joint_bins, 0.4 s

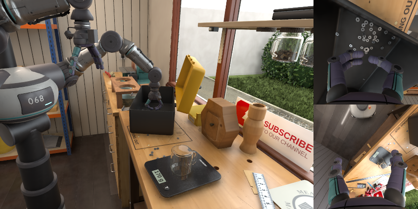R joints 143 -11 56 41 155 106 135, 325 23 357, 0 0 -100, 0 100 0, 83, tips 0 -50 96, 8 49 97, -8 49 97. L joints 137 29 -19 83 -8 -47 15, 336 393 102, 0 0 -100, -74 -68 0, 8, tips 0 10 83, 8 -9 84, -8 -9 85. Torso joints 390. Camera 722 -346 462, -42 83 -37, 89 46 3

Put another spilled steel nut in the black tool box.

128 128 128 128 128 128 128 255 128 128 128 128 128 128 128 128 128 140 109 143 128 125 109 116 42 128 128 129 128 128 129 128 128 128 128
